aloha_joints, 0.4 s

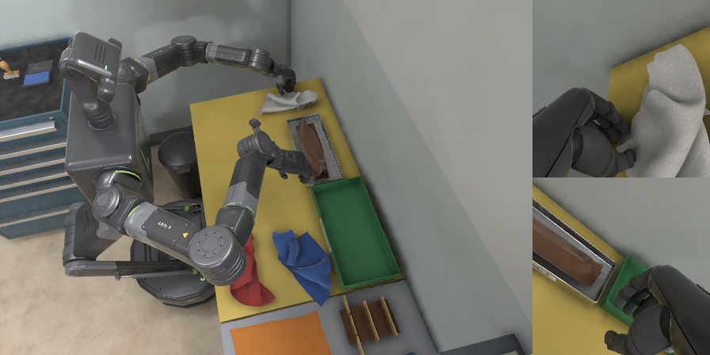R joints 119 45 -108 116 -113 70 -103, 512 -155 134, -1 0 -100, 100 0 -1, 30, tips 15 24 125, 21 69 125, 4 69 125, -12 69 122, -28 71 109. L joints 69 47 -62 90 39 -78 62, 613 305 15, 0 -1 -100, -93 -38 0, 18, tips 15 -30 125, 21 -63 125, 4 -62 125, -12 -62 122, -28 -66 109. Torso joints 211. Base. Camera 358 -688 1037, 7 51 -86, 97 -23 -6
[1.212, 0.818, -1.086, 1.576, 0.687, -1.354, 1.076, 0.19, 0.015, -0.030, 0.125, 0.021, -0.063, 0.125, 0.004, -0.062, 0.125, -0.012, -0.062, 0.122, -0.028, -0.066, 0.109, 2.077, 0.780, -1.884, 2.024, -1.977, 1.223, -1.798, 0.31, 0.015, 0.024, 0.125, 0.021, 0.069, 0.125, 0.004, 0.069, 0.125, -0.012, 0.069, 0.122, -0.028, 0.071, 0.109, 0.211, 0.000, 0.000, 0.000]

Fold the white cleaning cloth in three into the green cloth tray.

[1.207, 0.818, -1.089, 1.572, 0.686, -1.349, 1.076, 0.04, 0.015, -0.038, 0.125, 0.021, -0.055, 0.126, 0.004, -0.054, 0.125, -0.012, -0.053, 0.122, -0.028, -0.056, 0.109, 2.077, 0.780, -1.884, 2.023, -1.976, 1.223, -1.799, 0.31, 0.015, 0.024, 0.125, 0.021, 0.069, 0.125, 0.004, 0.069, 0.125, -0.012, 0.069, 0.122, -0.028, 0.071, 0.109, 0.210, 0.000, 0.000, 0.000]
